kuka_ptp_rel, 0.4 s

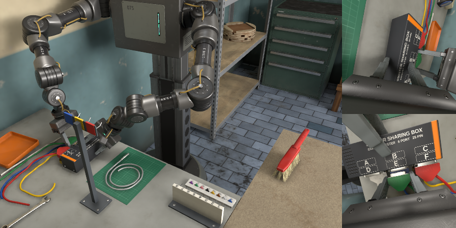R joints 88 14 -120 77 -46 11 70, 579 -94 50, 2 26 -97, 100 -7 0, 54. L joints 58 22 -78 84 -43 -12 -47, 572 -1 53, 22 -65 -73, -7 -75 66, 52. Torso joints 820. Base. Camera 1273 729 839, -74 -39 -56, -45 89 -2

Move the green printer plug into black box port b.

R: PTP_REL {A1 -0.09, A2 -0.19, A3 -0.04, A4 -0.52, A5 -0.02, A6 0.25, A7 -0.21}
R: GRIP(39.8)
L: PTP_REL {A1 0.00, A2 0.00, A3 0.00, A4 -0.09, A5 0.01, A6 0.09, A7 -0.05}
L: GRIP(43.7)
